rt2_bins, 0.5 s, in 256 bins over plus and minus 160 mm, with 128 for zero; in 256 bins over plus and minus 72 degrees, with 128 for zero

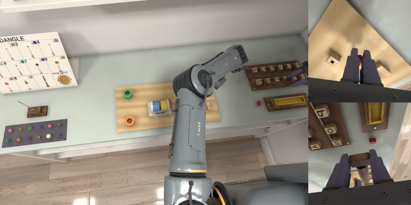R 465 -394 976, 0 42 -91, -100 -1 0, 37. L 528 -26 880, -4 8 -100, -85 -53 0, 10. Base. Camera 140 308 1752, 37 -5 -93, -14 -99 -1

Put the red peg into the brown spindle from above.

0 127 228 124 128 128 127 181 120 181 172 114 127 117 255 128 128 128
